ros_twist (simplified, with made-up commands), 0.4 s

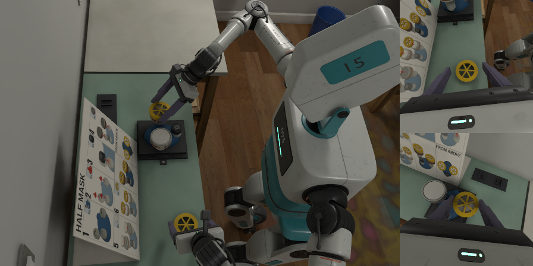R 505 -215 964, 53 21 -82, 38 -93 1, 76. L 382 166 895, 16 -61 -78, -97 -26 0, 98. Camera 480 571 1975, -10 -57 -82, -99 -1 13

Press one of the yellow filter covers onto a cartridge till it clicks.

right_twist: {linear: {x: -0.001, y: 0.000, z: 0.029}, angular: {x: 0.00, y: -0.02, z: -0.01}}
right_gripper: {position: 0.067}
left_twist: {linear: {x: 0.000, y: -0.001, z: 0.000}, angular: {x: 0.00, y: 0.00, z: 0.00}}
left_gripper: {position: 0.098}
